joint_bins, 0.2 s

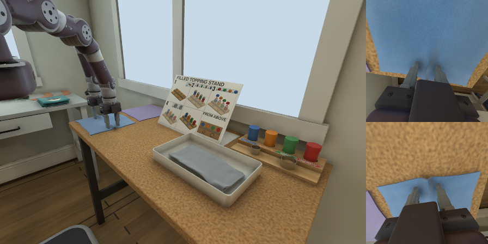R joints -38 83 7 58 1 32 128, 444 117 16, -1 0 -100, -100 0 1, 44. L joints 17 71 13 83 0 13 -107, 449 309 16, 0 0 -100, -100 0 0, 42. Torso joints 842. Base. Camera 74 -778 393, 66 65 -37, 70 -71 2

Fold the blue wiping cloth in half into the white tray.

128 128 128 128 127 127 129 111 128 128 128 128 128 128 128 109 128 128 128 128
